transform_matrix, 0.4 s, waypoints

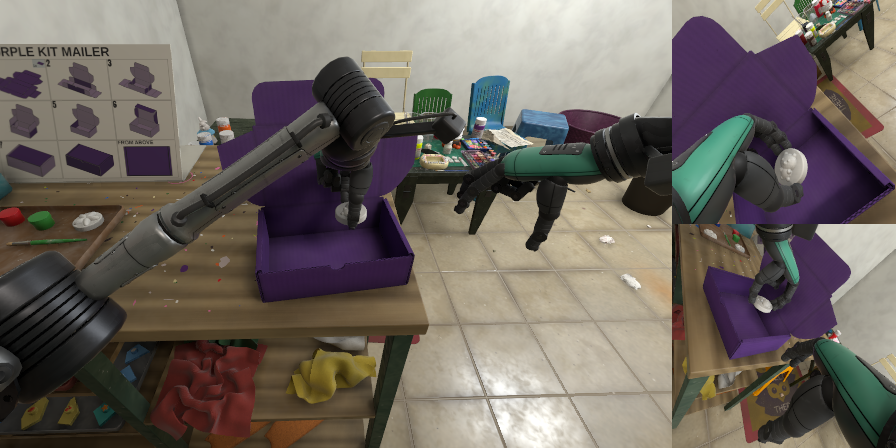R 534 -241 928, 8 12 -99, 67 73 14, 88, tips 15 -5 124, 24 98 126, 6 98 125, -10 40 66, -22 39 60. L 593 -39 911, 0 2 -100, -100 1 0, 45, tips 15 -15 124, 23 -75 126, 6 -75 125, -10 -41 61, -22 -40 55. Base. Head -2 26. Camera 199 -3 1205, 77 -2 -64, -3 -100 1
right matrix: -0.739 0.668 0.084 0.534 0.673 0.730 0.118 -0.241 0.018 0.143 -0.990 0.928; gripper: 0.088; thumb: 0.015 -0.005 0.124; index: 0.024 0.098 0.126; middle: 0.006 0.098 0.125; ring: -0.010 0.040 0.066; little: -0.022 0.039 0.060
left matrix: -0.007 -1.000 0.002 0.593 -1.000 0.008 0.017 -0.039 -0.017 -0.002 -1.000 0.911; gripper: 0.045; thumb: 0.015 -0.015 0.124; index: 0.023 -0.075 0.126; middle: 0.006 -0.075 0.125; ring: -0.010 -0.041 0.061; little: -0.022 -0.040 0.055
base: 0.000 0.000 0.000
head: -0.028 0.449

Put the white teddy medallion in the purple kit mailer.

right matrix: -0.739 0.668 0.084 0.534 0.673 0.730 0.119 -0.241 0.018 0.144 -0.989 0.928; thumb: 0.015 -0.005 0.125; ring: -0.010 0.040 0.065; little: -0.021 0.039 0.059
left matrix: -0.037 -0.999 0.001 0.596 -0.999 0.037 0.007 -0.066 -0.007 -0.001 -1.000 0.843; gripper: 0.030; thumb: 0.016 -0.019 0.124; index: 0.024 -0.073 0.125; middle: 0.006 -0.073 0.125; little: -0.021 -0.040 0.055
